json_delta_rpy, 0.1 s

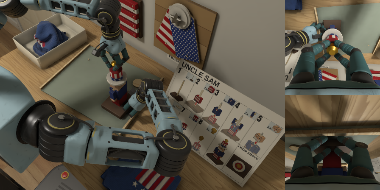R 429 -189 37, 3 45 -90, -100 4 -1, 23, tips 18 -20 130, 19 19 130, -19 12 128, -19 -12 128. L 433 -125 264, 0 0 -100, 8 100 0, 8, tips 19 11 131, 19 -13 131, -19 -12 131, -19 12 131. Base. Camera -70 -560 935, 51 32 -80, 53 -85 -1

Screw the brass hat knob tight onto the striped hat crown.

{"right": {"grip": 0.25}, "left": {"rotation": {"roll": 0.0, "pitch": 0.0, "yaw": -11.6}, "grip": 0.00, "thumb": {"thumb_x": 0.1, "thumb_y": -6.1, "thumb_z": -3.4}, "index": {"index_x": 0.0, "index_y": 10.1, "index_z": -5.4}, "middle": {"middle_x": 0.0, "middle_y": 8.6, "middle_z": -5.0}, "ring": {"ring_x": 0.0, "ring_y": -9.1, "ring_z": -5.4}}}
